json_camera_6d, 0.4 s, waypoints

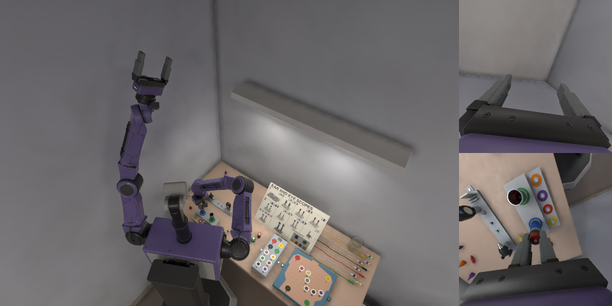R -179 339 1676, 1 68 73, -80 44 -41, 20. L -247 -315 870, 37 -82 -43, 65 -10 75, 94. Base. Camera 1577, -1 -68 -73
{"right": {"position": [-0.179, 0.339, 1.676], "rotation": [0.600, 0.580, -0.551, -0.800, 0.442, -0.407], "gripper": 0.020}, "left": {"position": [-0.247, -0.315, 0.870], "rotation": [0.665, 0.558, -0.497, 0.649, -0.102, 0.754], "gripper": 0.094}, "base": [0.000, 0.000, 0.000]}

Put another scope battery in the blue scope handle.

{"right": {"position": [-0.179, 0.346, 1.683], "rotation": [0.601, 0.580, -0.550, -0.799, 0.442, -0.407], "gripper": 0.000}, "left": {"position": [-0.247, -0.315, 0.870], "rotation": [0.664, 0.558, -0.497, 0.649, -0.102, 0.754], "gripper": 0.094}, "base": [0.000, 0.000, 0.000]}
